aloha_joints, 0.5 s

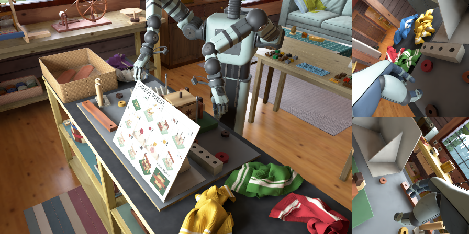R joints 164 39 4 128 28 11 -20, 472 -313 1016, 6 3 -100, 99 -15 5, 46, tips 13 10 105, 20 68 105, 5 69 105, -8 34 55. L joints 124 -6 43 83 68 -10 35, 568 98 974, 0 0 -100, -72 -70 0, 10, tips 13 -23 104, 13 -56 106, 5 -37 63, -8 -34 56. Torso joints 736. Base. Camera 1566 372 1633, -76 -35 -55, -42 91 0
[2.159, -0.098, 0.753, 1.457, 1.190, -0.168, 0.609, 0.13, 0.013, -0.023, 0.104, 0.013, -0.056, 0.106, 0.005, -0.037, 0.063, -0.008, -0.034, 0.056, 2.857, 0.683, 0.068, 2.233, 0.485, 0.189, -0.344, 0.57, 0.013, 0.010, 0.105, 0.020, 0.068, 0.105, 0.005, 0.069, 0.105, -0.008, 0.034, 0.055, 0.736, 0.000, 0.000, 0.000]

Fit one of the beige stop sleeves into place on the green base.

[2.157, -0.098, 0.752, 1.457, 1.189, -0.166, 0.609, 0.13, 0.013, -0.024, 0.104, 0.013, -0.056, 0.106, 0.005, -0.037, 0.063, -0.008, -0.033, 0.055, 2.971, 0.839, -0.228, 1.967, 0.374, -0.027, -0.722, 0.57, 0.013, 0.010, 0.105, 0.020, 0.068, 0.105, 0.005, 0.068, 0.105, -0.008, 0.034, 0.055, 0.737, 0.000, 0.000, 0.000]
